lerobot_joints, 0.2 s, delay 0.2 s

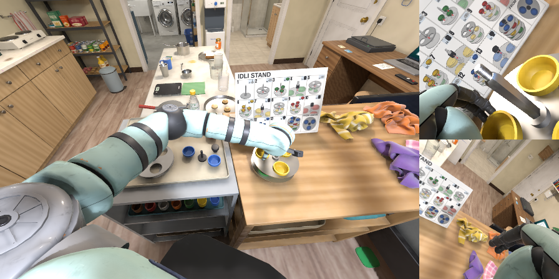R joints 15 138 13 92 156 -85 41, 393 -367 529, 0 0 -100, 100 0 0, 81, tips 13 -10 103, 18 89 104, 3 89 105. L joints 78 21 -78 85 72 -103 128, 522 -19 85, 0 0 -100, -97 -22 0, 50, tips 12 -7 104, 20 -70 105, 6 -70 105. Torso joints 310. Base. Head 22 45. Camera 100 28 577, 61 26 -74, 37 -93 -2
{"right_j1.pos": 15.3, "right_j2.pos": 138.2, "right_j3.pos": 12.8, "right_j4.pos": 92.3, "right_j5.pos": 156.2, "right_j6.pos": -85.3, "right_j7.pos": 41.0, "right_grip.pos": 100, "right_thumb_x.pos": 12.6, "right_thumb_y.pos": -10.3, "right_thumb_z.pos": 103.3, "right_index_x.pos": 17.8, "right_index_y.pos": 89.0, "right_index_z.pos": 104.3, "right_middle_x.pos": 3.4, "right_middle_y.pos": 89.5, "right_middle_z.pos": 105.3, "left_j1.pos": 77.9, "left_j2.pos": 21.1, "left_j3.pos": -77.7, "left_j4.pos": 85.0, "left_j5.pos": 71.7, "left_j6.pos": -103.0, "left_j7.pos": 128.3, "left_grip.pos": 62, "left_thumb_x.pos": 12.4, "left_thumb_y.pos": -7.2, "left_thumb_z.pos": 104.4, "left_index_x.pos": 20.4, "left_index_y.pos": -70.1, "left_index_z.pos": 105.1, "left_middle_x.pos": 5.7, "left_middle_y.pos": -70.2, "left_middle_z.pos": 105.5, "t1.pos": 309.6, "forward.pos": 0.0, "left.pos": 0.0, "turn_left.pos": 0.0, "pan.pos": 21.7, "tilt.pos": 44.8}

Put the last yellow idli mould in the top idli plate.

{"right_j1.pos": 15.3, "right_j2.pos": 138.2, "right_j3.pos": 12.8, "right_j4.pos": 92.3, "right_j5.pos": 156.2, "right_j6.pos": -85.3, "right_j7.pos": 41.0, "right_grip.pos": 100, "right_thumb_x.pos": 12.6, "right_thumb_y.pos": -10.2, "right_thumb_z.pos": 103.3, "right_index_x.pos": 17.8, "right_index_y.pos": 89.0, "right_index_z.pos": 104.3, "right_middle_x.pos": 3.4, "right_middle_y.pos": 89.4, "right_middle_z.pos": 105.3, "left_j1.pos": 77.7, "left_j2.pos": 21.1, "left_j3.pos": -77.7, "left_j4.pos": 85.2, "left_j5.pos": 71.5, "left_j6.pos": -102.9, "left_j7.pos": 128.3, "left_grip.pos": 70, "left_thumb_x.pos": 12.3, "left_thumb_y.pos": -4.7, "left_thumb_z.pos": 104.4, "left_index_x.pos": 20.4, "left_index_y.pos": -74.3, "left_index_z.pos": 105.1, "left_middle_x.pos": 5.7, "left_middle_y.pos": -74.4, "left_middle_z.pos": 105.6, "t1.pos": 309.6, "forward.pos": 0.1, "left.pos": 0.0, "turn_left.pos": 0.0, "pan.pos": 21.6, "tilt.pos": 44.8}
